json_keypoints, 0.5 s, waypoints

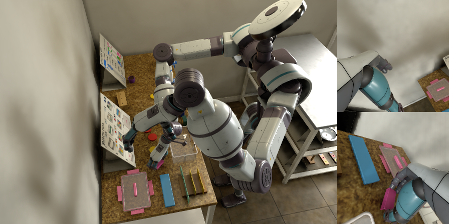R 619 119 41, 10 -15 -98, 82 58 -1, 57, tips 22 15 153, 34 93 155, 9 93 154. L 664 447 699, 0 0 -100, -100 0 0, 119, tips 21 14 152, 30 -130 154, 6 -130 154. Base. Camera 703 981 1398, -12 -67 -73, -98 21 -3
{"right": {"points": [607.0, 136.6, 159.0, 587.1, 96.4, 41.2, 650.3, 141.0, 40.7], "thumb": [21.6, 14.8, 153.4], "index": [33.9, 92.6, 154.7], "middle": [8.9, 92.7, 154.5]}, "left": {"points": [663.8, 446.5, 818.7, 594.1, 447.2, 698.8, 733.1, 446.9, 698.5], "thumb": [21.4, 13.5, 151.9], "index": [29.9, -129.6, 153.6], "middle": [5.8, -130.1, 154.5]}, "base": [0.0, 0.0, 0.000]}

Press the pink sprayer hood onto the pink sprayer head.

{"right": {"points": [605.6, 136.5, 147.9, 592.5, 100.3, 30.0, 643.8, 136.7, 29.9], "thumb": [22.8, 33.3, 152.0], "index": [32.8, 84.0, 153.5], "middle": [8.8, 83.4, 152.3]}, "left": {"points": [663.8, 446.6, 818.3, 594.0, 447.2, 698.5, 733.0, 446.9, 698.1]}, "base": [-0.1, -0.1, 0.000]}
